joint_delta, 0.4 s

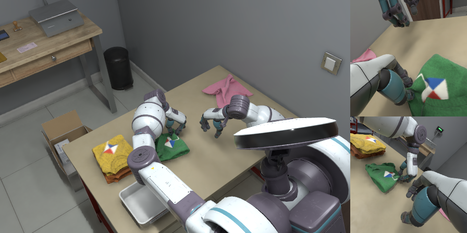R joints 47 40 -14 133 34 -97 33, 612 -233 140, 2 2 -100, 100 9 2, 45, tips 22 25 153, 29 91 154, 6 91 155. L joints 102 2 -84 47 104 -78 -80, 805 -159 29, 6 12 -99, 51 85 13, 3, tips 22 -39 154, 32 -62 155, 6 -63 155. Torso joints 438. Base. Camera -140 536 1307, 57 -42 -70, -63 -77 -5

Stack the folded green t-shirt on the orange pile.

R546476494431495478521500t500500500i500500500m500500500 L510489492456507543592497t503470489i496518491m501509495
